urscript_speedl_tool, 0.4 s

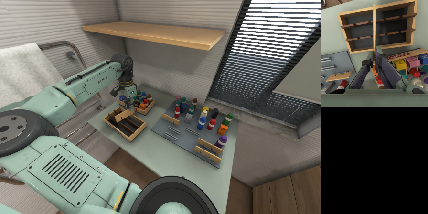R -169 424 443, -3 100 -5, -71 1 70, 4. Base. Camera 545, 0 69 72, 100 0 0

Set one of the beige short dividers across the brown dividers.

speedl(in_tool([0.044, 0.087, 0.016, 0.01, 0.03, -0.32]), a=5)
rq_move(255)
set_base([0.000, 0.000, 0.000])
